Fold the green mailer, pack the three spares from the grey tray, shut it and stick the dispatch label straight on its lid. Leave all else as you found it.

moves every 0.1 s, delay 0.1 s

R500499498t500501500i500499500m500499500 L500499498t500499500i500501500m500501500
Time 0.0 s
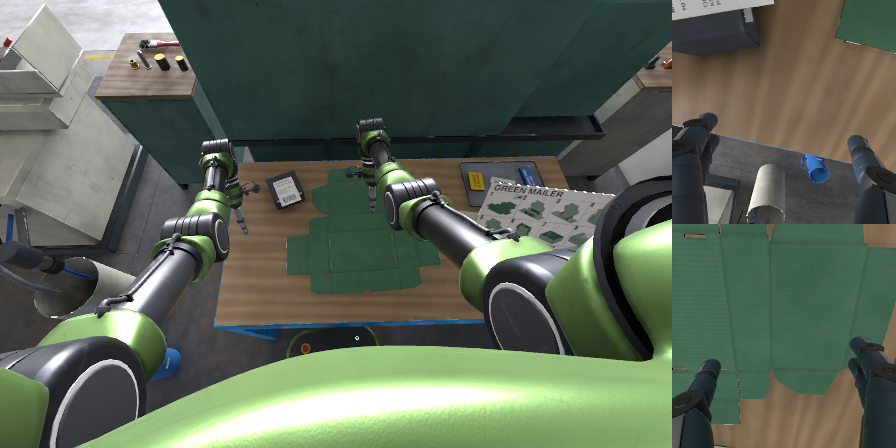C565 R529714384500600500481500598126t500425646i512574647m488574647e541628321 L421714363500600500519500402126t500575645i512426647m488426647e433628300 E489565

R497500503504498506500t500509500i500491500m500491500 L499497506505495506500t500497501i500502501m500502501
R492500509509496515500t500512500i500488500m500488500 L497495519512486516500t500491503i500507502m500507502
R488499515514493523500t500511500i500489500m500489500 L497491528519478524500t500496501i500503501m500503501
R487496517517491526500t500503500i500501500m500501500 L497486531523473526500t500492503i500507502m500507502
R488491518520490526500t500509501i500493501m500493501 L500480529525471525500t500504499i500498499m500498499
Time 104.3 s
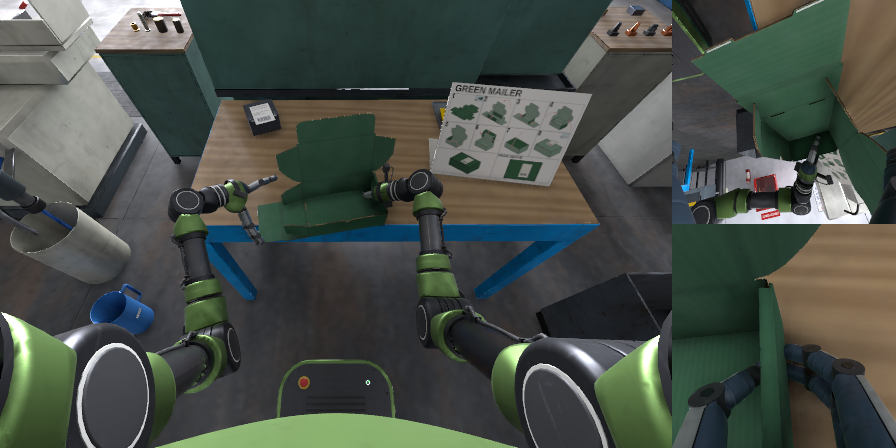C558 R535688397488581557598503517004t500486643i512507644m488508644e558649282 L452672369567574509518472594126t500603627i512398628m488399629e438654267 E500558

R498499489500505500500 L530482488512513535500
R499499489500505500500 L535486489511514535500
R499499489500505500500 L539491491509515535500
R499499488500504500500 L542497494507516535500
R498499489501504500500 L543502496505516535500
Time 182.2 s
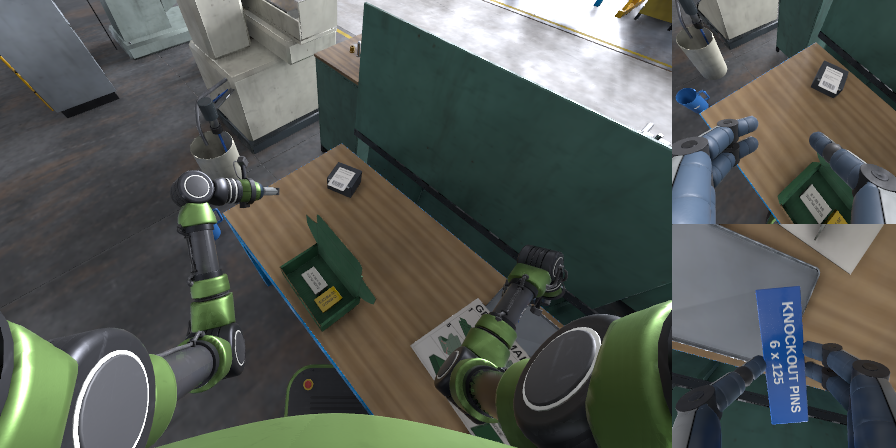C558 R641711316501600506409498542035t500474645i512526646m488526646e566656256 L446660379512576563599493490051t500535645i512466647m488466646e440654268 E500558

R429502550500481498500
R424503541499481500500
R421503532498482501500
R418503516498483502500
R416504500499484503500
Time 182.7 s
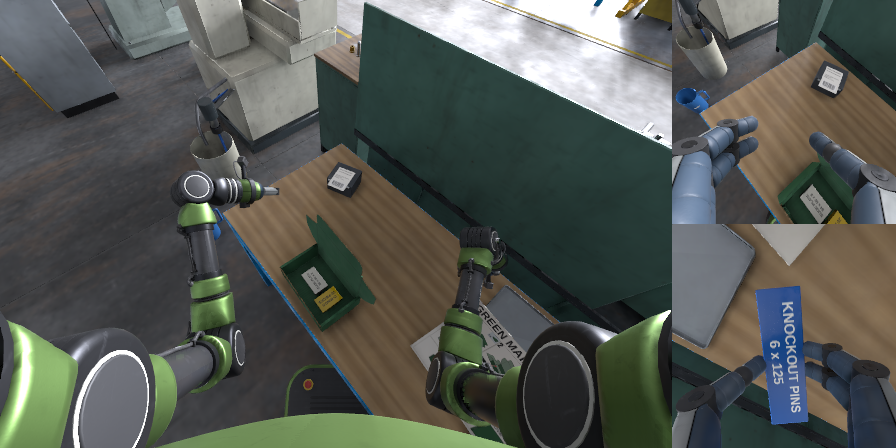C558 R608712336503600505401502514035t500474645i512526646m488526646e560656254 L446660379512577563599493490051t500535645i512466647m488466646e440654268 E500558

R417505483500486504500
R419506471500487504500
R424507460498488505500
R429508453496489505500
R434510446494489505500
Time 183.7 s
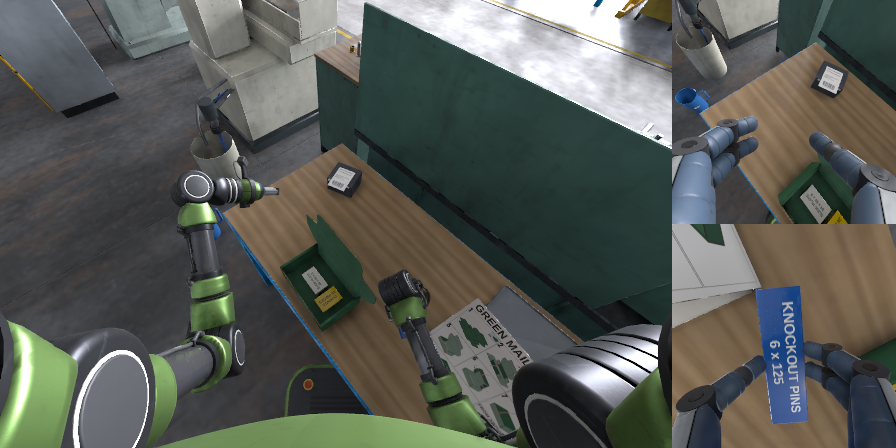C558 R550719303494599492404492474035t500474645i512526646m488526646e564654223 L447660379512576563599493490051t500535645i512466647m488466646e441654268 E500558

R434496458500473505500
R428488477504474504500
R424482501506478502500
R424481520505482500500
R427483538504488498500
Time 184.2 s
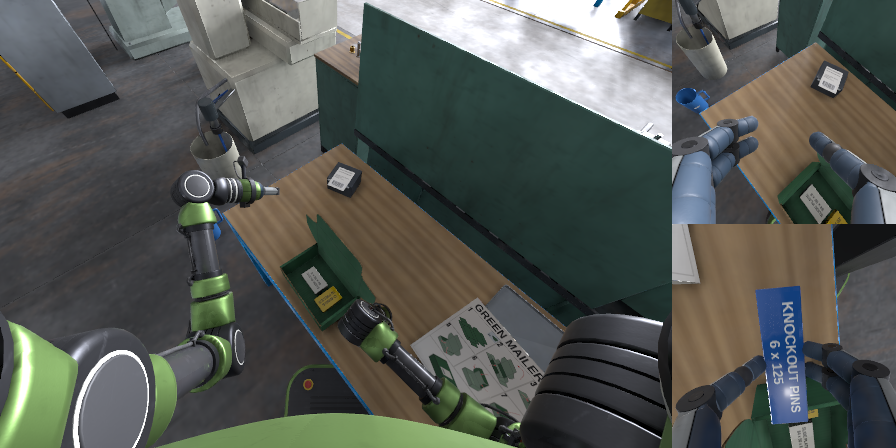C558 R525717291493599492418490444035t500474645i512526646m488526646e576653227 L446660379512576563599493490051t500535645i512466647m488466646e440654269 E500558

R433487551502492497500
R440492560500497495500
R446497566498501494500
R452504571497504491500
R458508570496506490500
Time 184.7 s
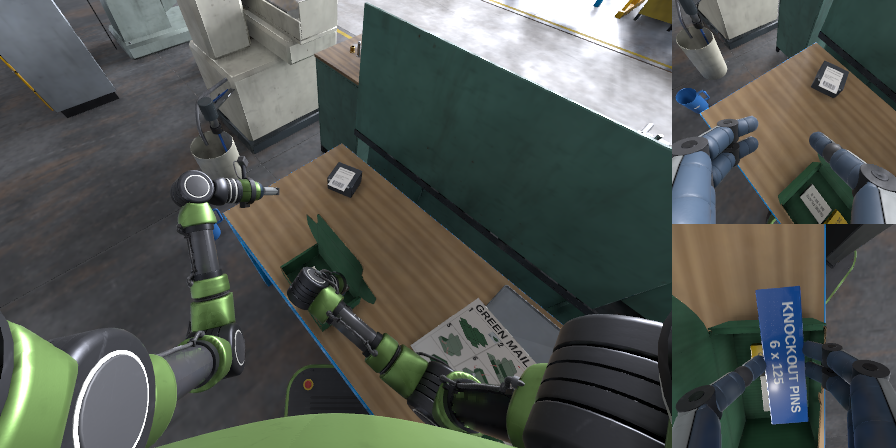C558 R496713314501600493423496436035t500474645i512526646m488526646e552657249 L447660379512576563599493490051t500535645i512466647m488466646e441654268 E500558

R472507550497505493500
R486503527
R497500508500501499500
hold
hold
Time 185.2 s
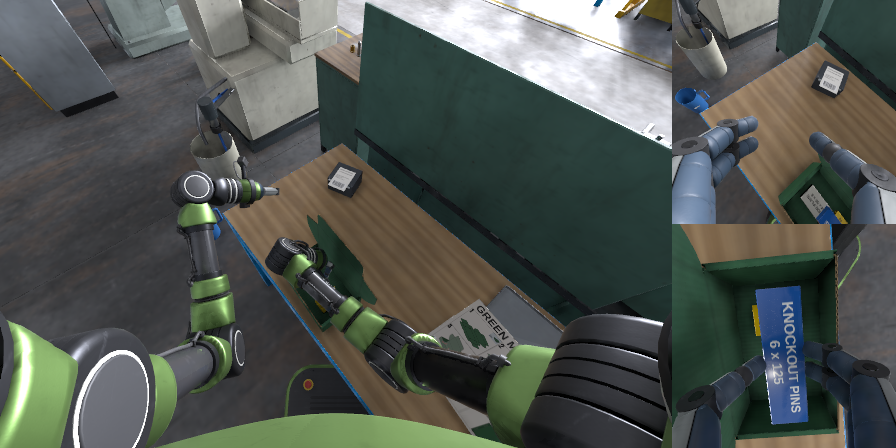C558 R487715329509599488420500440035t500474645i512526646m488526646e533651267 L447661378512576563599493490051t500535645i512466647m488466646e442654267 E500558

hold
R500518506
R500536512
R501549512
R502551508
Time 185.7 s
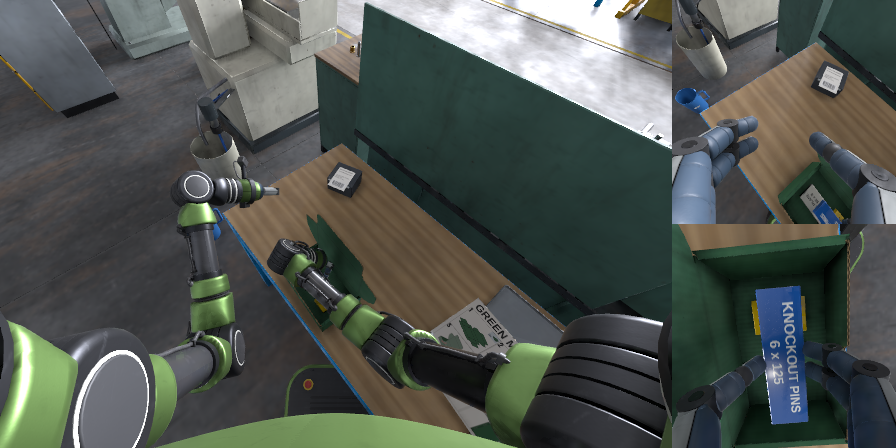C558 R487722332509599489420500440035t500474645i512526646m488526646e531650269 L447660379512576563599493490051t500535645i512466647m488466646e441654268 E500558

R501543503
R501533499t500510498i500491498m500491498
R501520498t500503499i500497499m500497499
Rt500499500i500501500m500501500
Rt500498500i500502500m500502500
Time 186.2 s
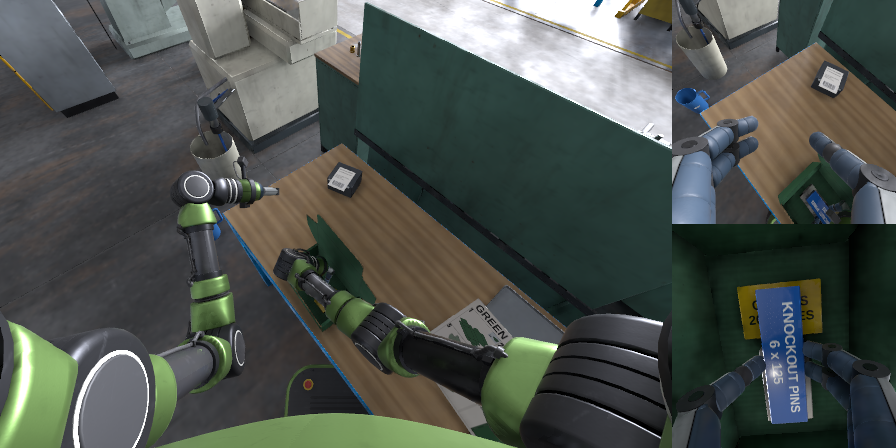C558 R487738333509599489420500440036t500473645i512527646m488526646e525646275 L447660379512576563599493490051t500535645i512466647m488466646e441654268 E500558

Rt500497500i500504500m500504500
Rt500497500i500504500m500505500
Rt500497500m500505501
Ri500502500m500506501
hold
Rm500506501
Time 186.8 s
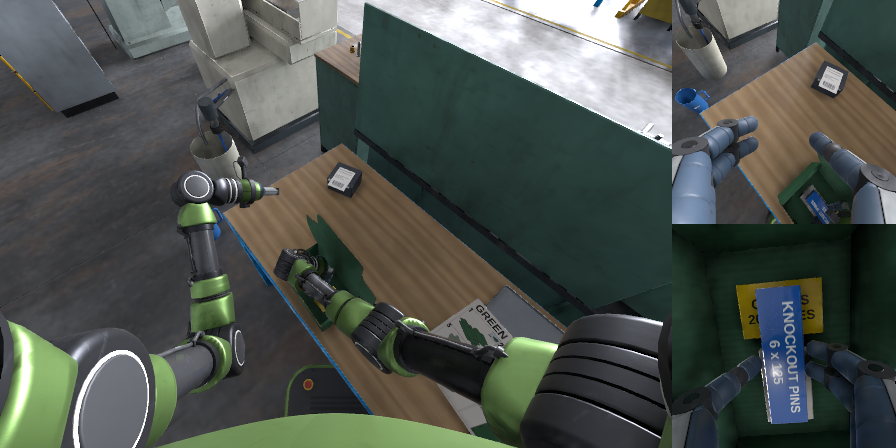C558 R487738334508599489420500440044t500469645i512531646m488528645e525646275 L447660379512576563599493490051t500535645i512466647m488466646e441654268 E500558

R501496498m500506501
R500477498t500499500m500502501
R499455498500501501500t500497500i500502500m500501500
R497439495502506505500 L501497497499499497500
R495434491504514510500i500502500 L500495494497498494500
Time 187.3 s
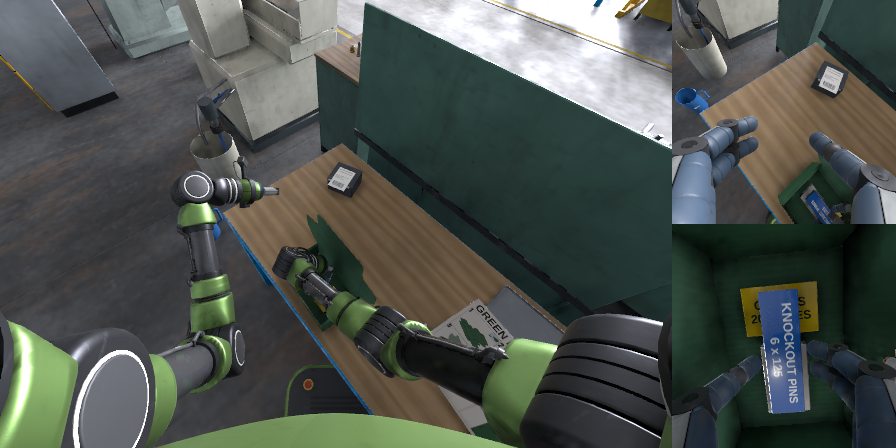C558 R487734333508599489420500440047t500468645i512531646m488534647e528648273 L447660379512576563599493490051t500535645i512466647m488466646e441654268 E500558

R494435487507525518500 L499493491495496490500
R495439486509534526500 L498491490493495487500
R498445486509540531500 L498490489492494484500
R502449487507543534500 L499489488491494483500
R505452489504545536500 L498489488491495483500
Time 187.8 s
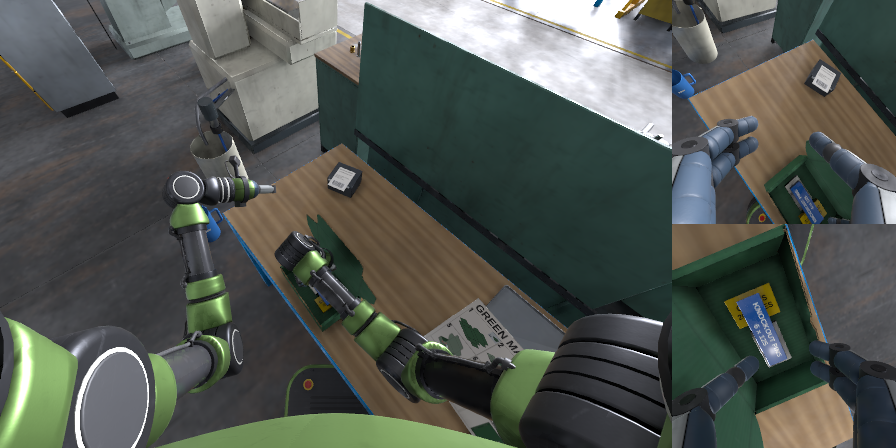C558 R484707330479598502407481470051t500466645i512533646m488534646e540654262 L446658376520579559598478496051t500535645i512466647m488466646e440654268 E500558

R508454492501546537500 L498490488491495483500
R511455494498547536500 L497490488490496484500
R514456496494546536500 L498490488490496483500
R517456498490545536500 L497490488490497483500
R520457500486544536500 L498490488489498483500
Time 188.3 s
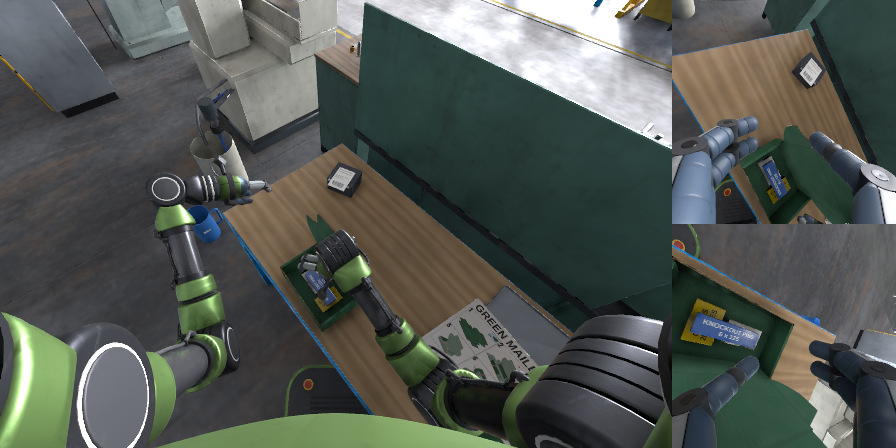C558 R485689328446579528423440522051t500466645i512533646m488534646e554657249 L445654372534579551590458506051t500535645i512466647m488466646e437653268 E500558

R523458502482544535500 L497490489489498484500
R525459504479543534500 L498491489489498484500
R528460506475542533500 L497491489489499484500
R530462508472540532500 L497491489489499483500
R532465510469538531500 L497491489488500484500
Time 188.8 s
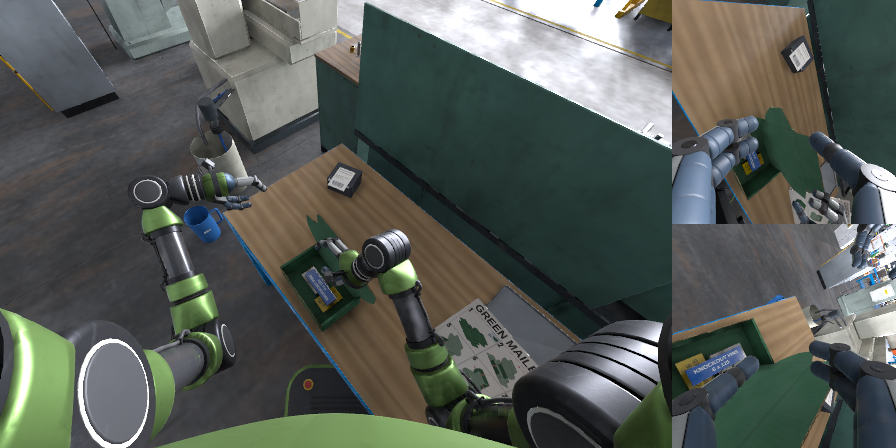C558 R494669330437557553496430572051t500466645i512533646m488534646e560657239 L444650367553576539576438519051t500535645i512466647m488466646e435653269 E500558

R534468511466535530500 L497492489488500484500
R537471512462533529500 L498492490488501484500
R540474514460530529500 L498492490488501484500
R542477515457527528500 L498492490488502484500
R544479516455524528500 L498492490488502484500
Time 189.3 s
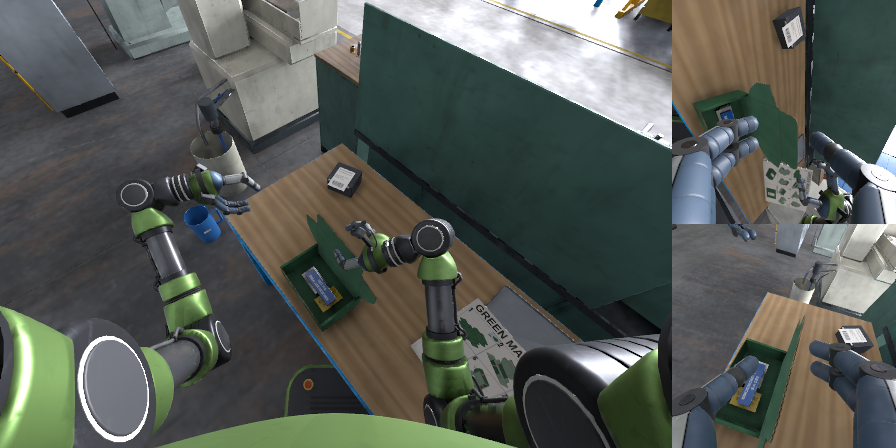C558 R509656335441560555558483580051t500466645i512533646m488534646e557657241 L443647362570567526560426530051t500535645i512466647m488466646e433652271 E500558

R545481516453521527500 L498492490488502484500
R547482517452519527500 L498493490488503484500
R549483517451516526500 L498493490488504484500
R550484517450514527500 L498493491488504484500
R551485516449512527500 L498493491488504484500
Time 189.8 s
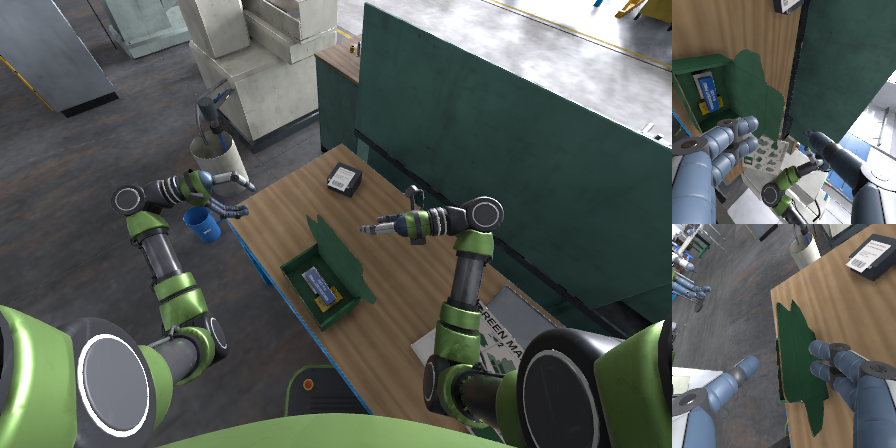C558 R527649342431565531571554545051t500466645i512533646m488534646e560656256 L443644358584552513543420542051t500535645i512466647m488466646e430651271 E500558

R551485516449511527500 L498493491489504485500
R551486516449509527500 L498493491489505485500
R551487516450508527500 L498494491488505485500
R550488516450508528500 L498494491488506485500
R546489514452507527500 L499494491489505485500
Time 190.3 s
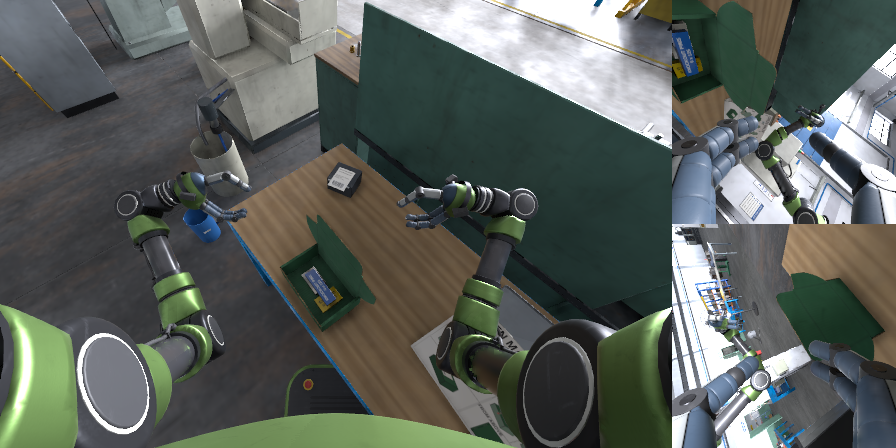C558 R548643349411545500544588480051t500466645i512533646m488534646e569653269 L442641355594533500528420553051t500535645i512466647m488466646e429651272 E500558

R532492509466505519500 L499496493492504489500
R517496504481503510500
hold
L499499498
R499500499500500500500
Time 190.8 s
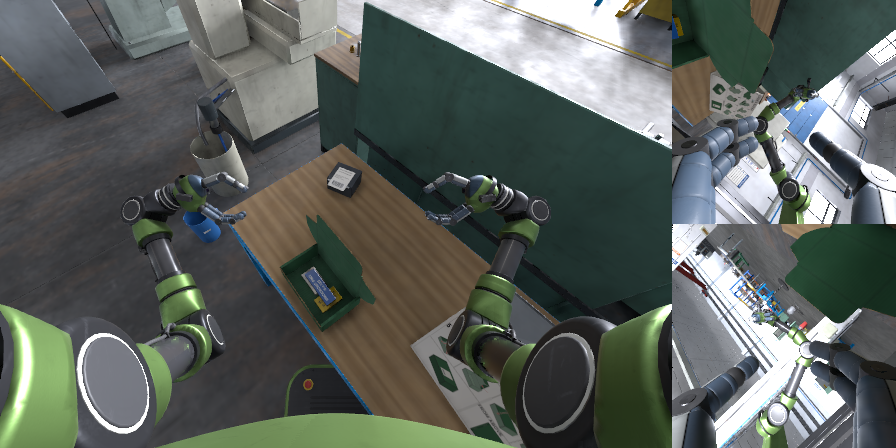C558 R560639353402519492520577440051t500466645i512533646m488534646e573651273 L441639352598519493520423560051t500535645i512466647m488466646e428651272 E500558

hold
hold
hold
hold
L501500498
hold
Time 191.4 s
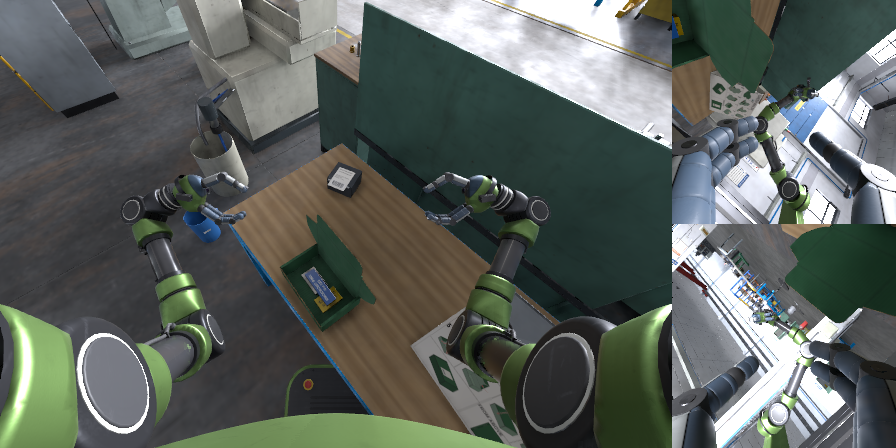C558 R560639353402519492520577440051t500466645i512533646m488534646e574651273 L441639352598519493520423560051t500535645i512466647m488466646e429651272 E500558

hold
L501499499
hold
hold
hold
B499502498
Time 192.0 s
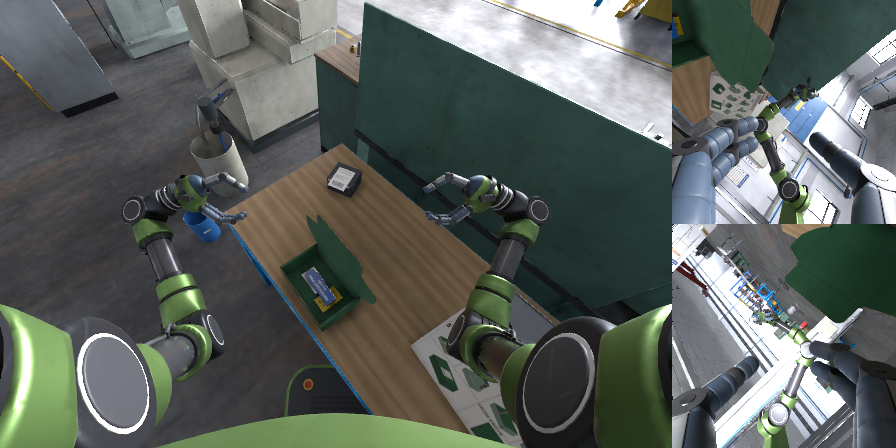C558 R560639353402519492520577440051t500466645i512533646m488534646e574651273 L442639352598519493520423560051t500535645i512466647m488466646e429651272 E500558

B498507493
B496514486
R498498498 B493522479
B491529471
B490536464
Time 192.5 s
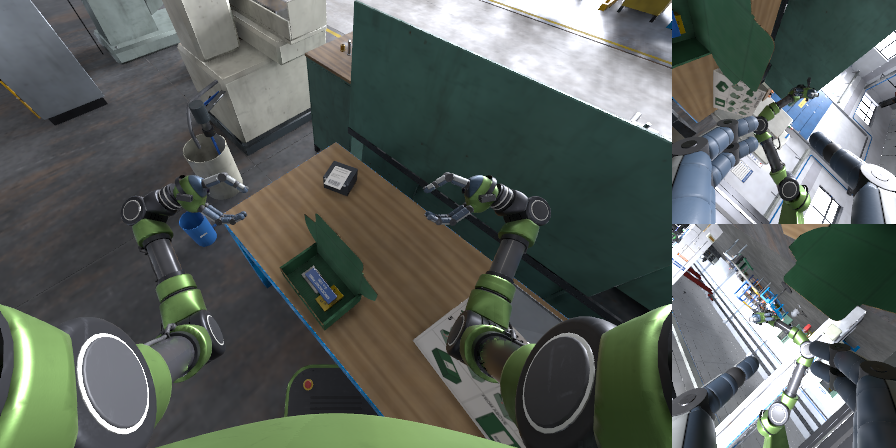C558 R559640352402519492520577440051t500466645i512533646m488534646e573651273 L441639352598520493520423561051t500535645i512466647m488466646e428651271 E500558

B488542458
B486548452
B486553447
B485557443
B484561439
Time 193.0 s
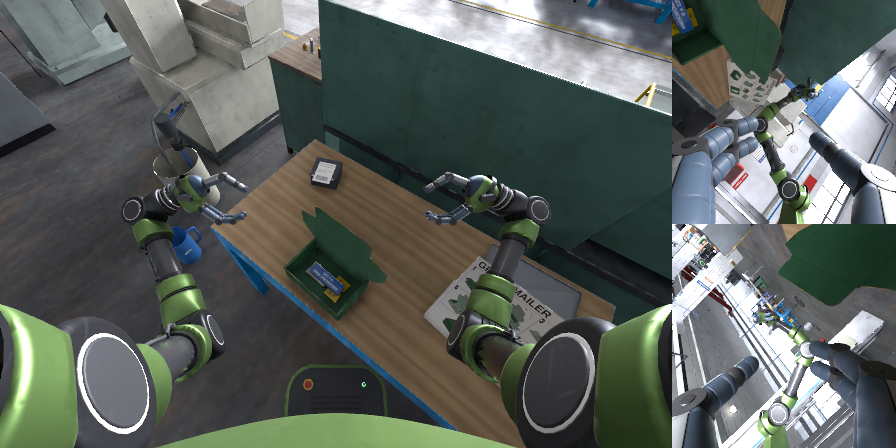C558 R560639353402519492520577440051t500466645i512533646m488534646e575651276 L441639352598519493520423560051t500535645i512466647m488466646e430651272 E500558

B483564435
B483567433
B482568433
B482568432
B483568432
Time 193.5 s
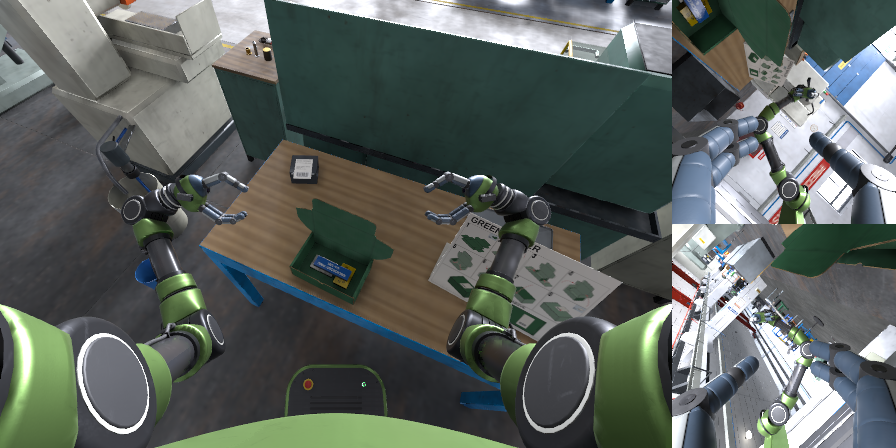C558 R560639353402519492520577440051t500466645i512533646m488534646e576651277 L442639353598519493520423560051t500535645i512466647m488466646e431651272 E500558

B483567433
B483565436
B484561439
B485558442
B486553446
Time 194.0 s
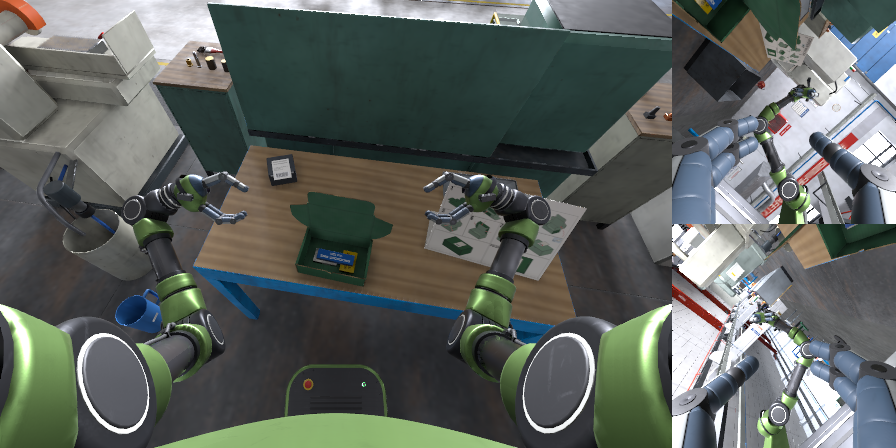C558 R560639353402519492520577440051t500466645i512533646m488534646e576651276 L442639353598519493520423560051t500535645i512466647m488466646e431651273 E500558

B487548451
B488542457
B489536464
B491529471
B493523477
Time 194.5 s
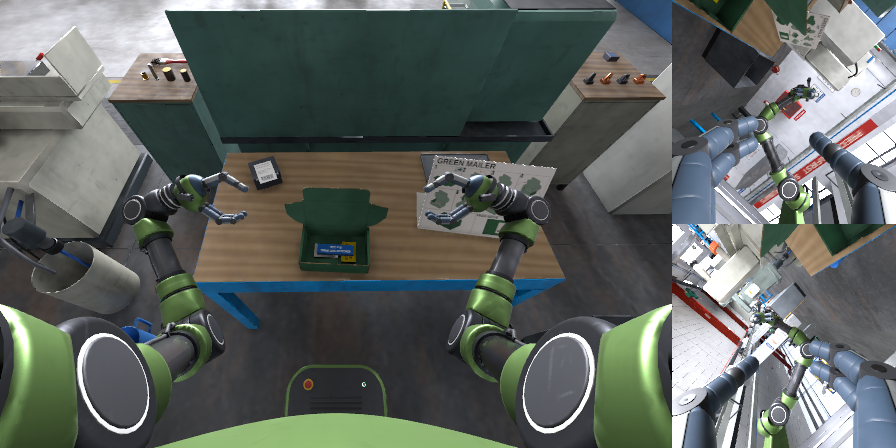C558 R560639353402520492520577440051t500466645i512533646m488534646e576651275 L442639353598519492520423560051t500535645i512466647m488466646e431651273 E500558

B496515485
B498507492
hold
hold
L502499498
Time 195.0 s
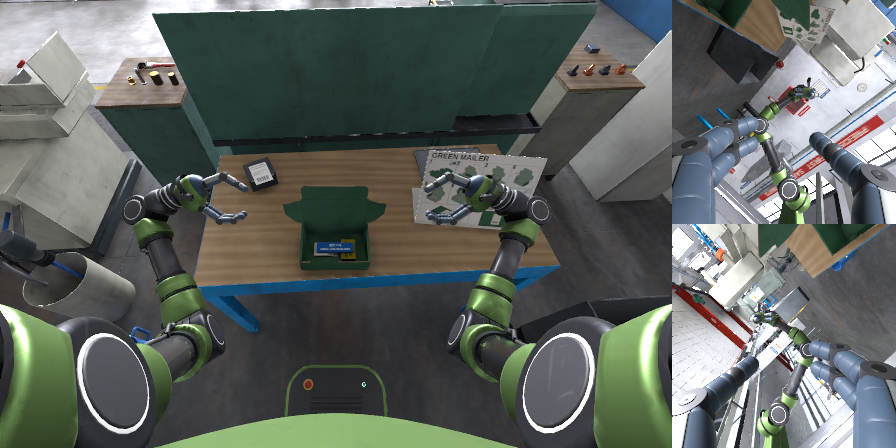C558 R560639353402519492520577440051t500466645i512533646m488534646e574651273 L442639352598519493520423560051t500535645i512466647m488466646e429651272 E500558

hold
hold
hold
hold
hold
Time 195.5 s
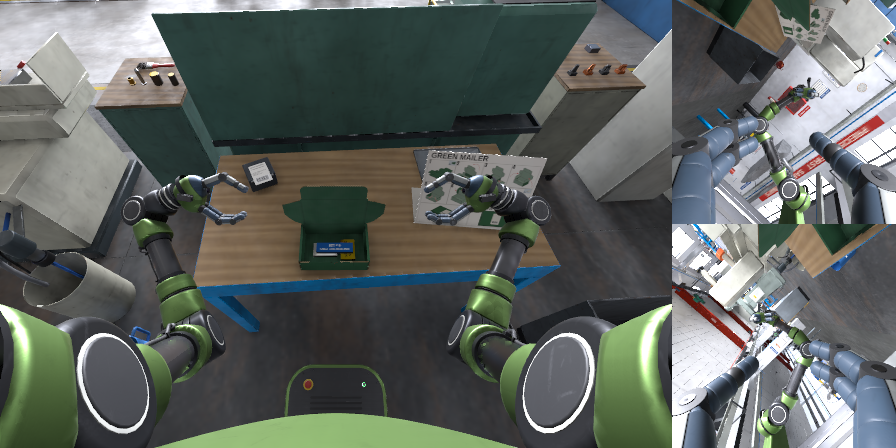C558 R560639353402519492520577440051t500466645i512533646m488534646e574651273 L442639352598519493520423560051t500535645i512466647m488466646e429651272 E500558

hold
hold
hold
hold
hold
R500503499e500503501 L500503499e500503501
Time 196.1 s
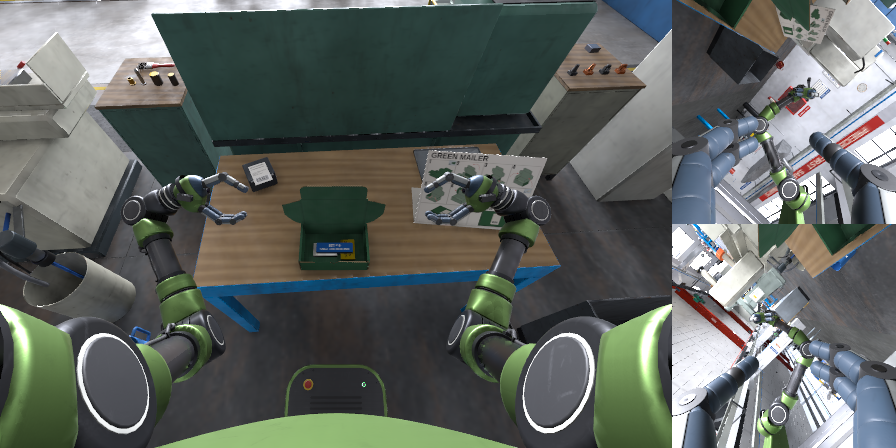C558 R560639353402519492520577440051t500466645i512533646m488534646e574651273 L442639352598519493520423560051t500535645i512466647m488466646e429651272 E500558

R500509499e500509501 L500509499e500509501
R500517499e500517501 L500517499e500517501
R500523499e500523501 L500523499e500523501
R500530499e500526501 L500530499e500526501
R500532499e500527501 L500532499e500527501
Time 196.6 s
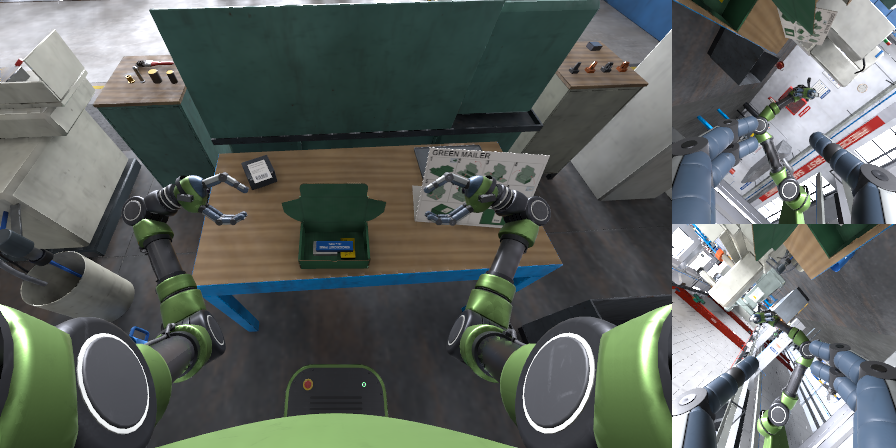C558 R560640353402519492520577440051t500466645i512533646m488534646e574651273 L442639352598519493520423560051t500535645i512466647m488466646e429651272 E500558

R500531498e500527501 L500531498e500527501
R500528498e500527501 L500528498e500527501
R500527498e500527501 L500527498e500527501
R500527499e500527501 L500527499e500527501
R500525499e501527501 L500525499e499527501
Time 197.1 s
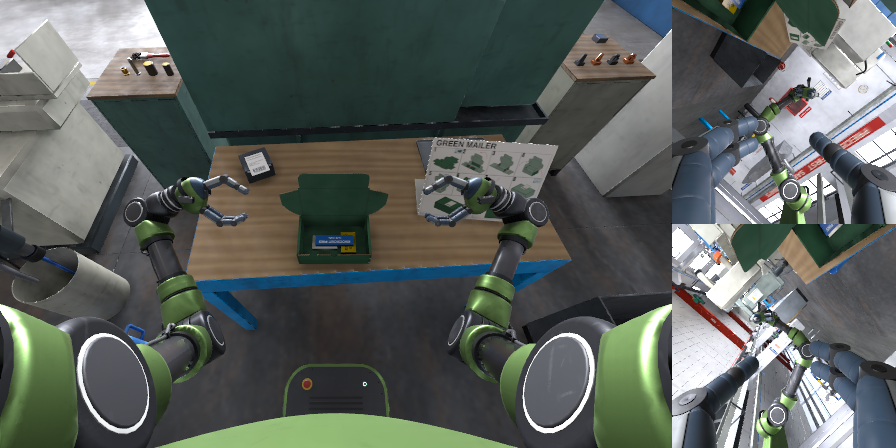C558 R560641353402519492520577440051t500466645i512533646m488534646e574651273 L442641352598519493520423560051t500535645i512466647m488466646e429651272 E500558

R500527499e501527501 L500526499e500527501
R500526499e500527501 L500526499e500527501
R500526499e500527501 L500526499e500527501
R500526499e500527501 L500526499e500527501
R500526499e500527501 L500526499e500527501
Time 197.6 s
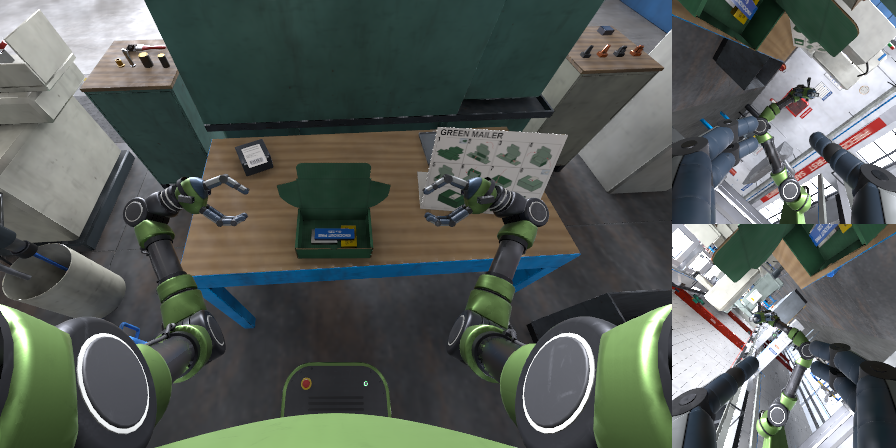C558 R560641353402519492520577440051t500466645i512533646m488534646e574651273 L442641352598519493520423560051t500535645i512466647m488466646e429651272 E500558

R500526499e500527501 L500527499e500527501
R500525499e500527501 L500525499e500527501
R500521499e501527501 L500521499e499527501
R500515499e501521501 L500514499e499521501
hold
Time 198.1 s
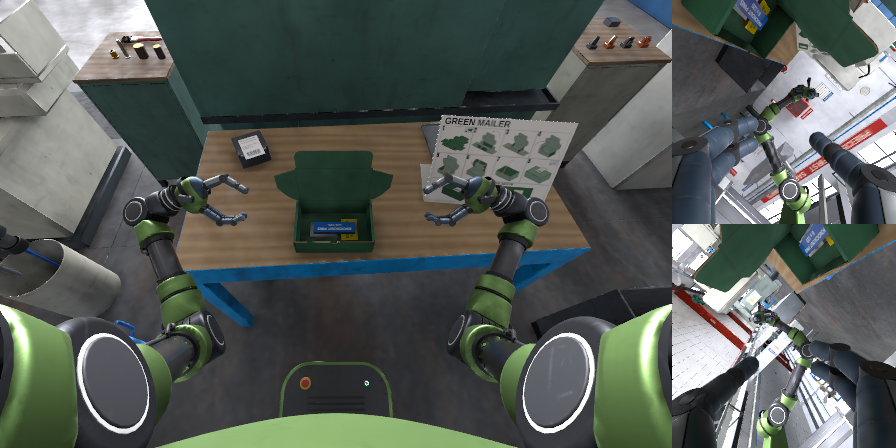C558 R560640353402519492520577440051t500466645i512533646m488534646e574651273 L442640352598519493520423560051t500535645i512466647m488466646e429651272 E500558

hold
L500501498
hold
hold
hold
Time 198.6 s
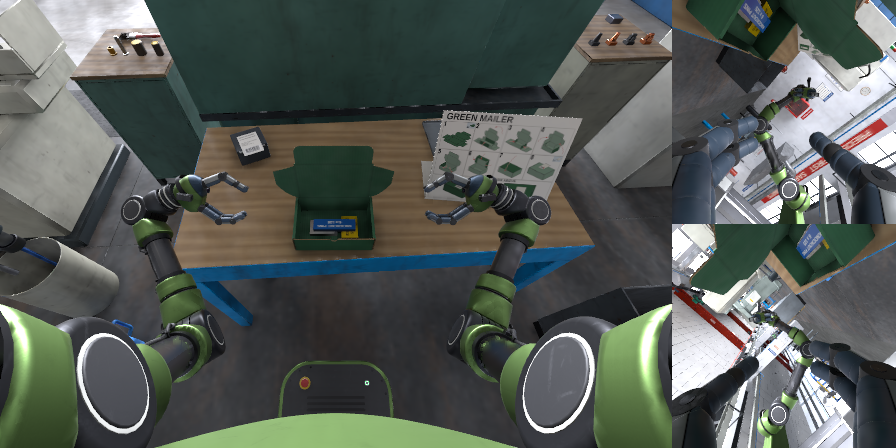C558 R560639353402519492520577440051t500466645i512533646m488534646e574651273 L442639352598519493520423560051t500535645i512466647m488466646e429651272 E500558

R491499519499500500500 L506499519499500500500
R482497539 L512498539
R475496555498499500500 L517497554498500500500
R473497560498499500500 L519497559498499500500
R472497561497500500500 L520496560497499500500
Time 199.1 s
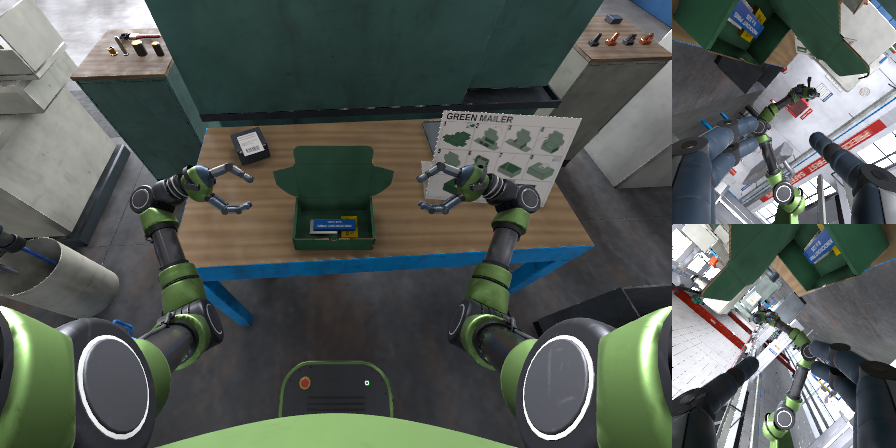C558 R555639363402519491520577439051t500466645i512533646m488534646e575648281 L445639362598519492520423561051t500535645i512466647m488466646e427648280 E500558

R471496559 L521496558
R467496554498501500500 L525496553498499500500
R462497546 L531497546
R455500531 L541500532
R450503517501500499500 L548503518501499501500
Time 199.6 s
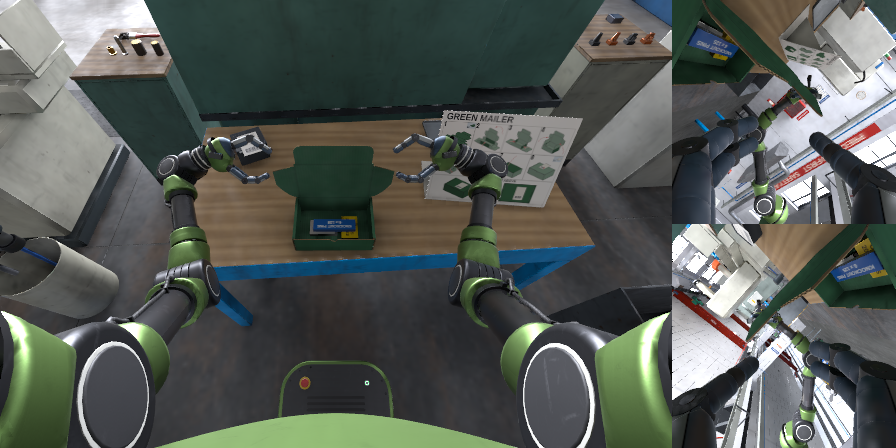C558 R543638386402518489521574437051t500466645i512533646m488534646e574638299 L454638385598518491519426564051t500535645i512466647m488466646e426637297 E500558

R449505506502500499500 L551505506502499501500
R453506499504501500500 L547506500504499501500
R467504495510501500500 L533504496510499501500
R483503493516501499500 L517502493517499501500
R494501492521500499500 L506501491521499501500
